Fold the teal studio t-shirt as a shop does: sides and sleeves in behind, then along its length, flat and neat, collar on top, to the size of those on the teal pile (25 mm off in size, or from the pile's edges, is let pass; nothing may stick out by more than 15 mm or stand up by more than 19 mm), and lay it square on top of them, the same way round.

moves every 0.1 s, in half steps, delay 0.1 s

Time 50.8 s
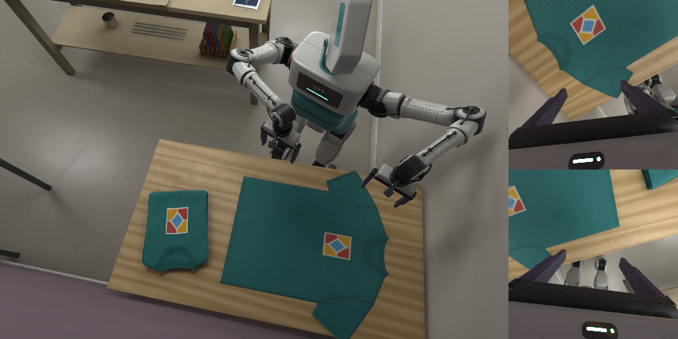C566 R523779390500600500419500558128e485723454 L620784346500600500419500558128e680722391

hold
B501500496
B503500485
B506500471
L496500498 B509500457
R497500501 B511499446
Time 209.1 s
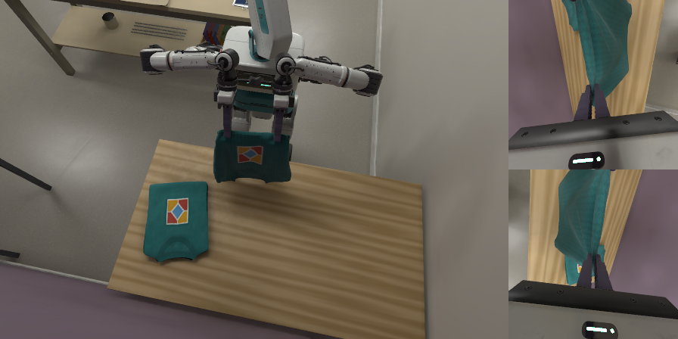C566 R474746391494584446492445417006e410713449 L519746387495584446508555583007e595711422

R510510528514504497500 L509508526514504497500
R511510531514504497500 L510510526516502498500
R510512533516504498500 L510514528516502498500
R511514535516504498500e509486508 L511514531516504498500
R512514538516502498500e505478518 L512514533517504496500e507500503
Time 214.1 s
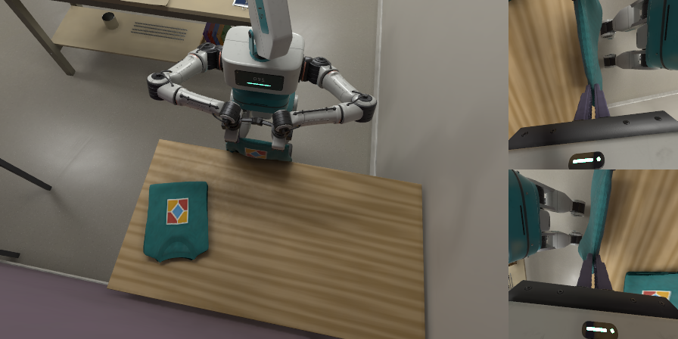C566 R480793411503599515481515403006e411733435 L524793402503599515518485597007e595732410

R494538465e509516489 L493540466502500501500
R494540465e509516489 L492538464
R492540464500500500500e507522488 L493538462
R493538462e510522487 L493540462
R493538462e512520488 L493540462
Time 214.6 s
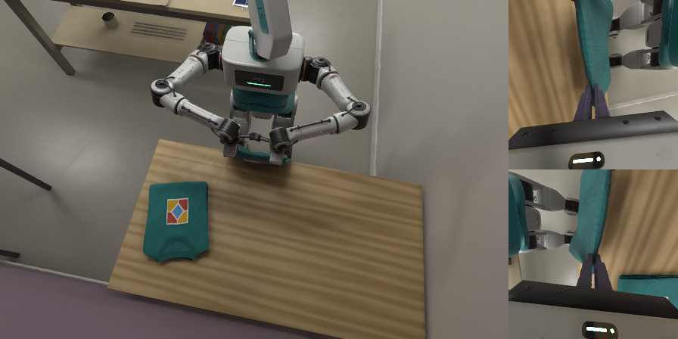C566 R478802402503599515481515403006e413738432 L523802393503599516518484597007e591738406

R493540462e511518490 L493538462
R493538460e511522490 L493538462
R493538462e515524487 L492538464497500501500
R493538462497500501500 L493538462
R493538462 L494538463
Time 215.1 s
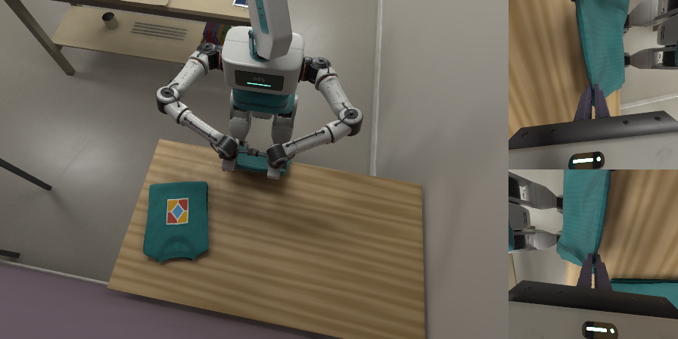C566 R476814390503599516482516403006e417745428 L520814382503599515518484597007e586744403

R494538465 L492538464
R492536464498500499500 L492536464497500501500
R494534465 L494534465e478510495
R493534466496500500500 L495534465497500501500e480510496
R495534467 L495532467496500500500e481520494
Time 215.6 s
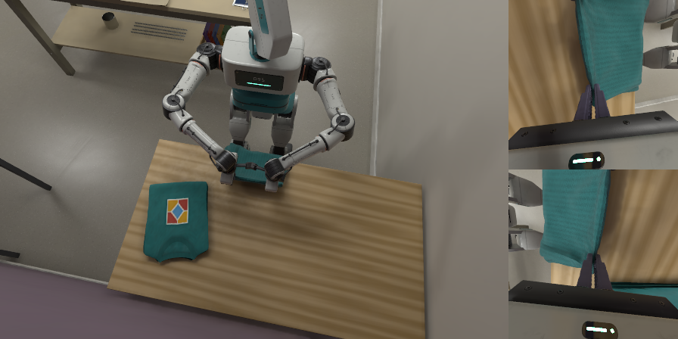C566 R474824381503599515481515403006e421751425 L519824372503599514519485597007e580749401

R494532469496500500500 L494532469496500500500e483522495
R493532471495500502500 L493532471496500500500e482516497
R495528472 L495530472496500500500
R497526472496500500500 L494526473495500502500
R496524474494500499500 L494524473495500502500
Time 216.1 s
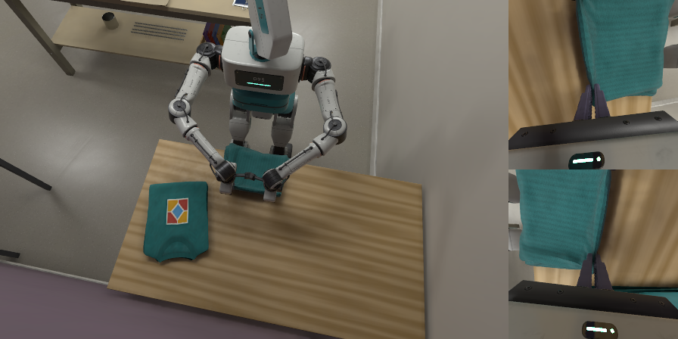C566 R472834372502599511482511402006e426756423 L517834363502599511519489598007e575754400

R495522476495500502500 L495522476496500500500
R495520476495502502500 L494520478496500500500
R497516477 L496516479
R495512481496500500500 L498514480496500500500
R496512483 L497512481
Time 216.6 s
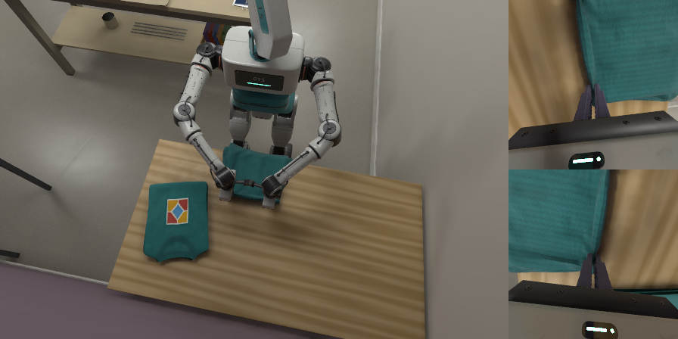C566 R471839366501600507481507402006e430760422 L516839357502600508519492598007e571758399

R496512485497500501500 L496510483497500501500
R497510486497500501500 L497508488497500501500
L499506493
hold
R499502497
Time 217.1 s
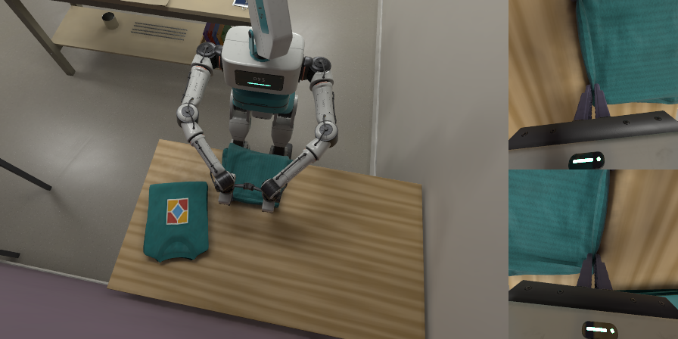C566 R470842361501600505481505402006e432762422 L515842353501600505519494598007e568760399

hold
hold
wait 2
R500502500500500500516 L499502497499500502515
R500500496 L498500495
R498496490500500500532 L499498493500500500531
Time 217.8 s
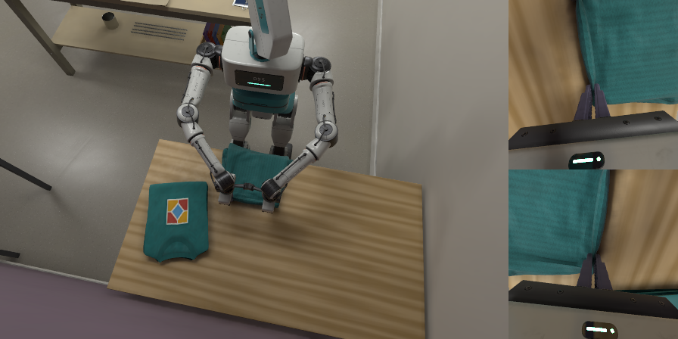C566 R470842361501600505481505402006e432762422 L515842353501600505519495598007e569760399

R497494488497500501500 L497496488498500499500
R497490486496500500540 L496490485496500500535
R499482487493498501520 L497482486493500501500
R499476487491500500506 L497476486490500502504
R500474491493500501500e490476502 L500472491493500501500e509488500
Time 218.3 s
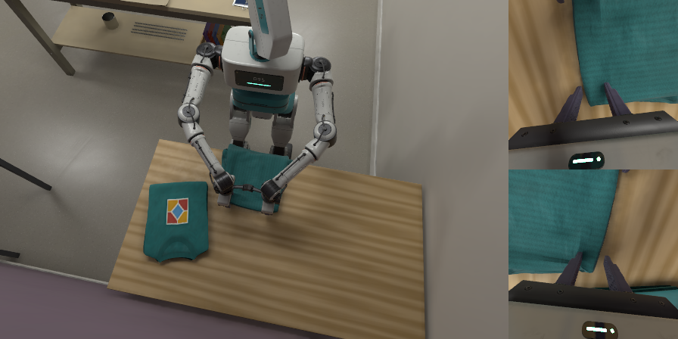C566 R470839358500600502481502402051e433761421 L514839350500600503519497598052e568759399

R499472497496500500506e493474501 L499470497496500500506e508474501
R500468500497500501500 L499468502496500500500
R499464502496500500507 L502464501496500500508
R501464503496500500500 L501464503497500501500
R501462503495500502500 L500464504495500502500
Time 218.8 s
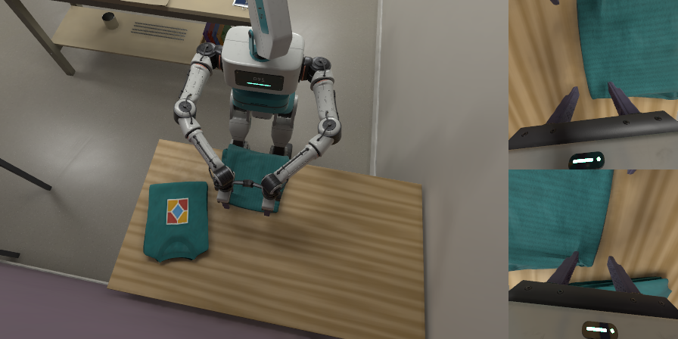C566 R470831357500600497481497402070e430755422 L514831349500600497519503598070e571753399

R500462509491500500500 L500462509492500503500
R502462516490500498505 L504462515491500505504
R503462523490500498500 L506462522491502507500
R504462532487498499500 L510464533491502507503
R505464544488498497500e450466529 L512464542489500506500
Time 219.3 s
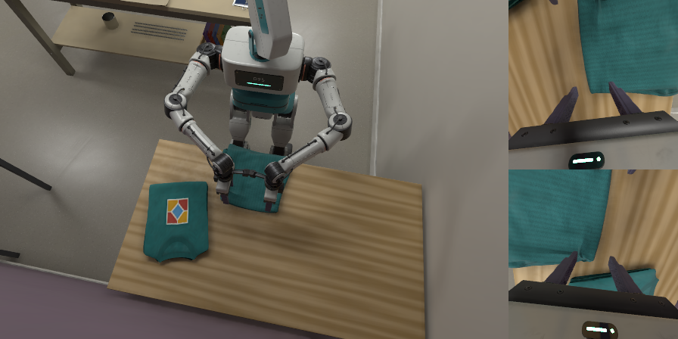C566 R470820360500599488481489402075e422748426 L515820352496599489519511598074e580747401

R504466550488500497505e454466530 L512466547489500506500e557470520
R506472551488500497500e459474530 L514470548491502507500e554474521
R507476549488498497500 L513476549491502507500
R505480548487498499500 L511482546488502508500
R506484546486500498500 L510482543488502508503
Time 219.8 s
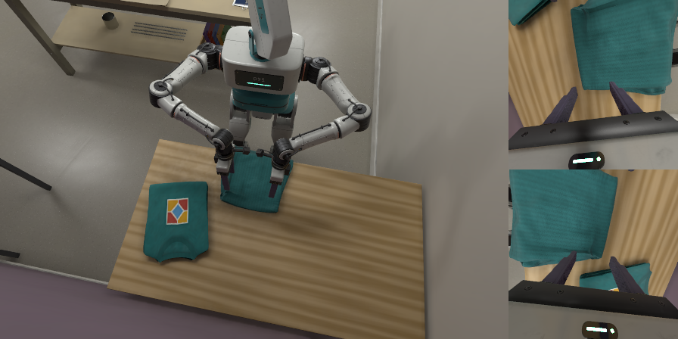C566 R471812372502597477482477404080e409740434 L518812363490597479519523596077e596740407

R506486542486498498500 L510486542488502508500
R506486542486498498500 L510488542487500505500
R507488540485498500500 L511490540487500505500
R505492539487498499500 L509490539489502506500
R505494535489500500500e489486515 L509492534491502505500e527496518
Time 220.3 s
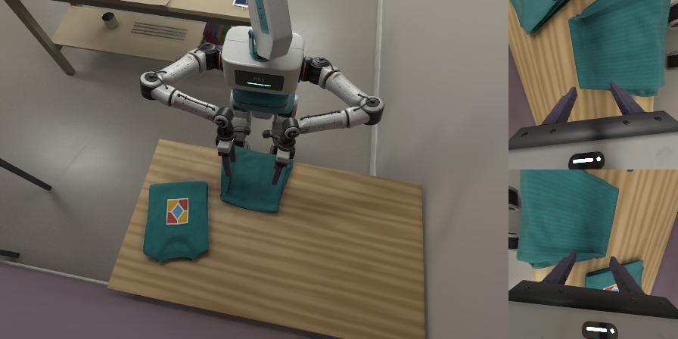C566 R473807386504592461483462409080e401736440 L521808376483592465517538591080e607739413

R505494533489500500500 L508494532491502505500e521494518
R504496530491498500500 L507498529491502505500
R502498525494498499500 L505498524494500504500
R503500514 L503500514497500501500
hold
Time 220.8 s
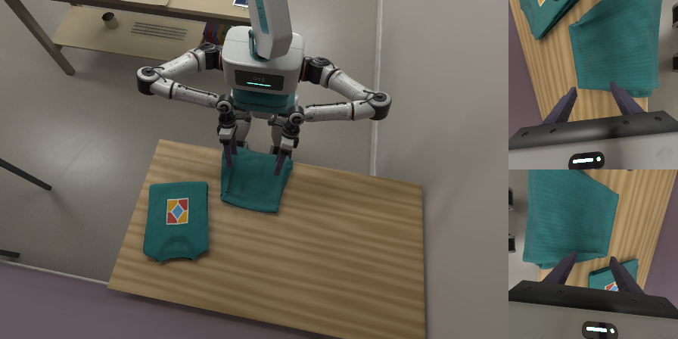C566 R474806394505588452483454413080e399734444 L523806384478588458517546587080e613739417

R500500500500500500500
hold
B499500500
B491500500
B477500500
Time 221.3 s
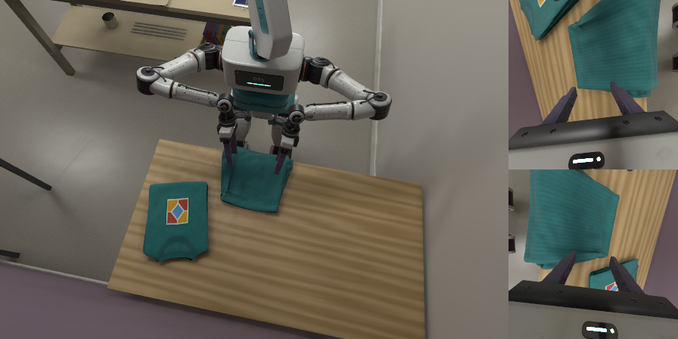C566 R474806395505587452483453413080e399734444 L523806386477587457517547587080e613739418

R501498503 B462500500
B452500500
B447500500
B447500500
B453500500
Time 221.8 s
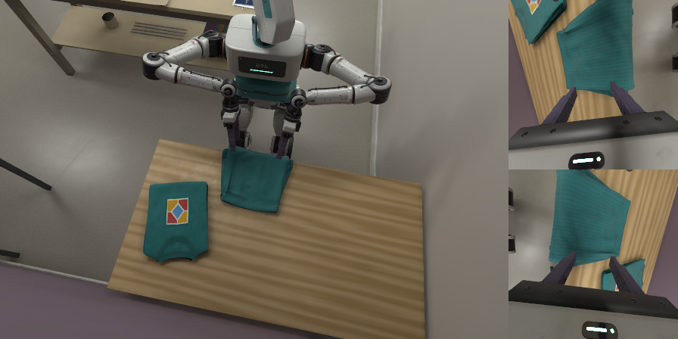C566 R478806415505587452483453413080e402734464 L527806406477588457517547587080e617739438

B464500500
B479500500
hold
hold
R501510498500500500500 L501510498500500500500 B500500500
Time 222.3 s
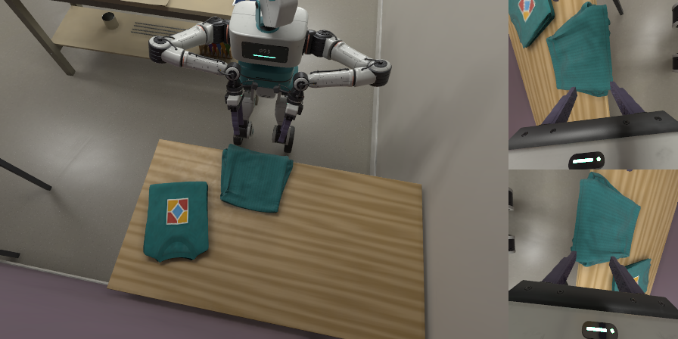C566 R481806432505587451483453414080e405734481 L530806423477587457517547587080e620739455

R500518504498500499500 L500518504497500501500
R501524507496500500500 L501524507
R501528503496500500500 L503528503497500501500
R503534503496498500500 L503534503497502503500
R503536508496498500500 L502536505495502502500
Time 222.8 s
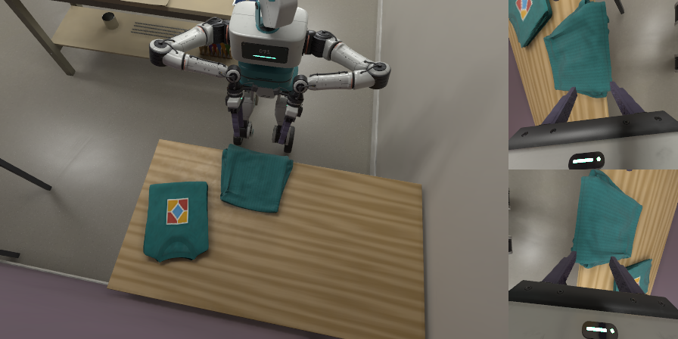C566 R481811433505586449483451415080e405737480 L530811423477587455516549586080e620741454

R503540508496500500500 L502540505495500502500
R502544505494500499500 L502544505495500502500
R502546505494500499500 L504546506495500502500
R501544507494500499500 L503544508494502504500
R501544507494498499500e507528488 L501542507492502503500e503526499
